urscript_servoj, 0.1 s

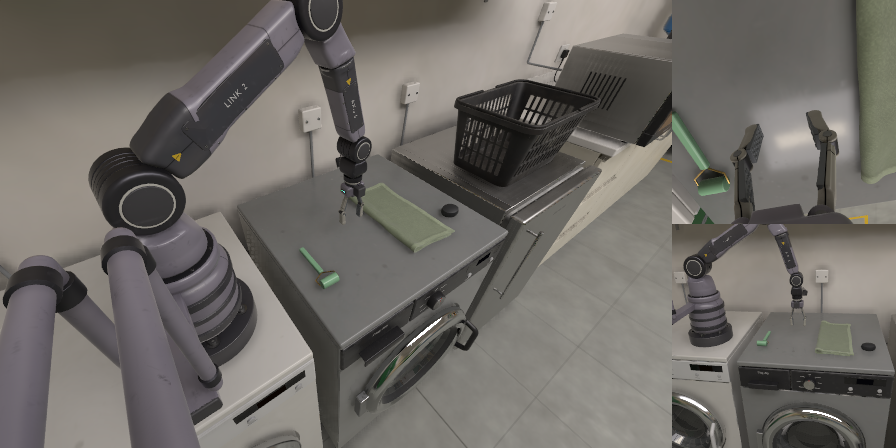R joints -7 54 109 0 17 -84, 416 50 70, 0 0 -100, 100 1 0, 44. Camera 28 -431 575, 43 62 -66, 82 -57 0
servoj([-0.1190, 0.9371, 1.9072, 0.0047, 0.2940, -1.4695])
rq_move(132)

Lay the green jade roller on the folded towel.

servoj([-0.0900, 0.9025, 2.1023, -0.0357, 0.1393, -1.4412])
